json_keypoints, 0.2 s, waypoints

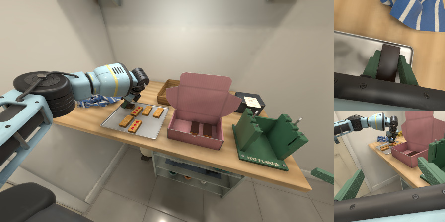R 362 -242 143, 41 91 -7, 91 -41 1, 110. L 663 406 22, 0 57 -82, 100 0 0, 36. Base. Head 17 39. Camera 225 25 403, 74 22 -63, 29 -96 0
{"right": {"points": [312.6, -351.3, 151.7, 302.5, -215.5, 142.4, 421.1, -268.8, 144.3]}, "left": {"points": [663.6, 338.2, 120.5, 691.3, 406.4, 21.7, 635.6, 406.4, 21.8]}, "base": [0.0, 0.0, 0.000], "head": [0.294, 0.686]}

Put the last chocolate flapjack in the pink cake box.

{"right": {"points": [312.7, -351.2, 151.7, 302.6, -215.5, 142.4, 421.1, -268.8, 144.3]}, "left": {"points": [664.0, 336.6, 136.5, 690.2, 405.0, 37.7, 636.5, 404.6, 37.7]}, "base": [-0.3, 0.0, 0.000]}
